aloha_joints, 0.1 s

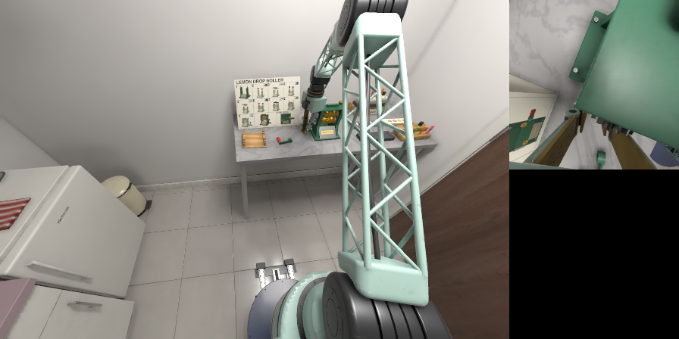R joints 14 58 74 0 48 61, 954 -240 29, 0 0 -100, -97 -26 0, 27. Torso joints 166. Base. Camera 57 201 741, 64 -8 -76, -12 -99 0
[0.253, 1.014, 1.289, -0.004, 0.840, 1.057, 0.15, 0.166, 0.000, 0.000, 0.000]

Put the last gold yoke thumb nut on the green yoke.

[0.253, 0.998, 1.295, -0.004, 0.850, 1.057, 0.10, 0.166, 0.000, 0.000, 0.000]
